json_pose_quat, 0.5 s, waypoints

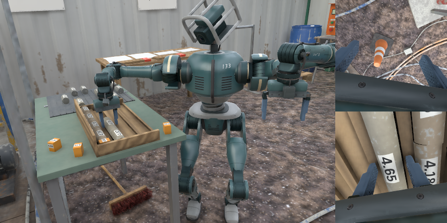R 339 -463 41, -1 0 -100, 63 -77 0, 52. L 478 251 163, 0 0 -100, 0 100 0, 110. Base. Camera 1321 57 507, -90 -22 -37, -22 98 -5
{"right": {"position": [0.339, -0.463, 0.041], "rotation": [0.000, 0.941, 0.337, -0.005], "gripper": 0.052}, "left": {"position": [0.478, 0.251, 0.163], "rotation": [0.000, 0.000, -1.000, 0.000], "gripper": 0.110}, "base": [0.000, 0.000, 0.000]}

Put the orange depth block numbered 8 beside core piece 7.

{"right": {"position": [0.379, -0.470, 0.121], "rotation": [0.001, 0.892, 0.452, -0.003], "gripper": 0.064}, "left": {"position": [0.478, 0.251, 0.164]}}
